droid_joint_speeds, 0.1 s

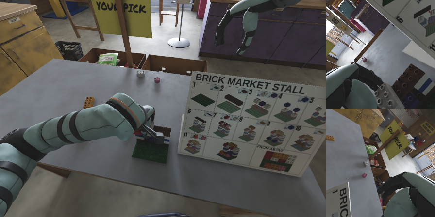R joints 89 68 -27 107 126 -120 73, 519 -198 1122, 0 0 -100, 91 42 0, 52, tips 13 7 104, 18 71 105, 3 71 105. L joints 70 33 -48 128 87 -133 116, 443 19 891, 0 1 -100, -95 30 0, 42, tips 11 -9 104, 17 -63 105, 3 -63 105. Torso joints 163. Base. Camera 199 -7 1271, 64 -6 -77, -7 -100 2

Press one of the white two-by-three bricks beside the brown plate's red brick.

[0.04, 0.00, -0.01, -0.03, 0.02, -0.02, 0.00, 0.36, 0.000, 0.000, 0.000, 0.000, 0.000, 0.000, 0.000, 0.000, 0.000, -0.06, -0.04, 0.03, 0.00, -0.04, -0.04, -0.03, 0.66, 0.000, 0.000, 0.000, 0.000, 0.000, 0.000, 0.000, 0.000, 0.000, -0.007, 0.000, 0.000, 0.00]
